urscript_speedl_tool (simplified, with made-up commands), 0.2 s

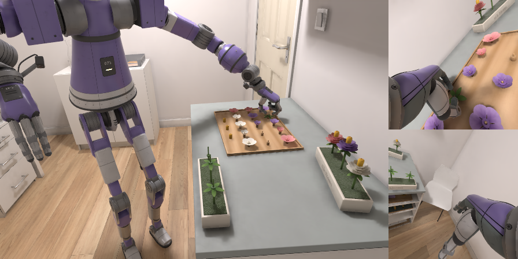R -377 269 485, 0 100 0, 61 0 -79, 96, tips 15 -12 123, 21 106 124, 4 106 125, -13 107 122. L 334 516 1077, 0 100 0, -90 0 44, 12, tips 18 -28 107, 18 -65 108, 6 -44 74, -10 -40 66. Base. Camera 542, -3 47 88, 100 6 0

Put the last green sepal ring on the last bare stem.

right: speedl(in_tool([0.000, 0.000, 0.000, 0.00, 0.00, 0.00]), a=5)
right: rq_move(0)
right: set_thumb([0.000, 0.000, 0.000])
right: set_index([0.000, 0.000, 0.000])
right: set_middle([0.000, 0.000, 0.000])
right: set_ring([0.000, 0.000, 0.000])
left: speedl(in_tool([-0.005, -0.002, 0.032, 0.00, 0.00, 0.00]), a=5)
left: rq_move(224)
left: set_thumb([0.000, 0.000, 0.000])
left: set_index([0.000, 0.000, 0.000])
left: set_middle([0.000, 0.000, 0.000])
left: set_ring([0.000, 0.000, 0.000])
set_base([0.000, 0.000, 0.00])
